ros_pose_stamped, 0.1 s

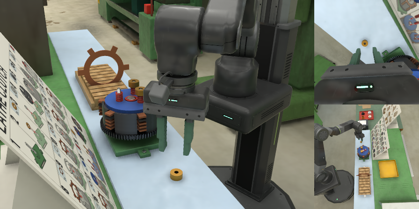R 605 220 73, 0 0 -100, 48 -88 0, 36. Base. Camera 1024 593 429, -64 -64 -43, -71 70 0
pose: {position: {x: 0.6051, y: 0.2198, z: 0.0730}, orientation: {x: 0.968, y: 0.249, z: 0.001, w: 0.002}}
gripper: {position: 0.0364}
base: {forward: 0.0000, left: 0.0000, turn_left: 0.000}

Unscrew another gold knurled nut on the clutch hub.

pose: {position: {x: 0.5977, y: 0.1924, z: 0.1132}, orientation: {x: 0.998, y: 0.069, z: 0.000, w: 0.003}}
base: {forward: 0.0001, left: 0.0000, turn_left: 0.000}
